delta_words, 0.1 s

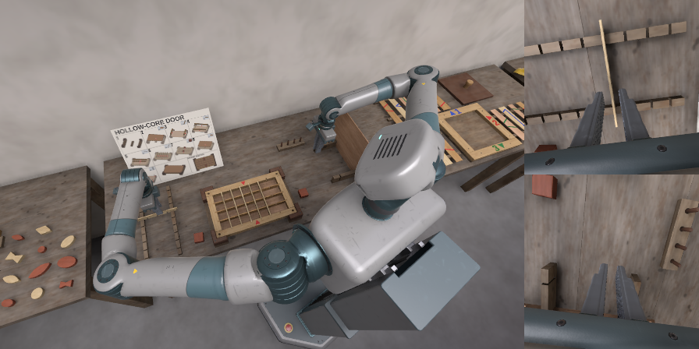R 280 962 736, 0 100 0, -33 0 94, 14. L -430 1022 444, 0 100 0, -33 0 94, 24. Base. Camera 1904, 2 85 52, 100 -2 0

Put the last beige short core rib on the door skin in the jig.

R right 0 L down 32 tipaway 0 B500500500
